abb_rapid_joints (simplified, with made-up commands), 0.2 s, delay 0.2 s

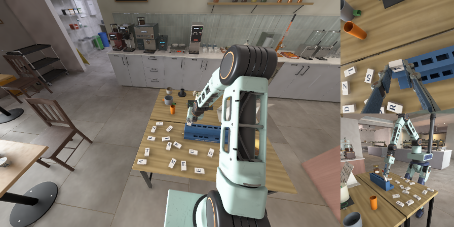R joints 0 41 6 111 -12 3 18, 601 64 159, 41 9 -91, -3 -99 -11, 31. Torso joints 380. Base. Camera 1 145 822, 70 9 -71, 13 -99 0
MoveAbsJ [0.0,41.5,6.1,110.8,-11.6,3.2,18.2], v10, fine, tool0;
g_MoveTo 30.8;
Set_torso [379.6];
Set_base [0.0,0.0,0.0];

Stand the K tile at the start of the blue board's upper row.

MoveAbsJ [-13.6,42.4,-7.0,120.5,-6.9,-17.2,19.1], v300, fine, tool0;
g_MoveTo 21.2;
Set_base [0.0,-0.2,0.0];
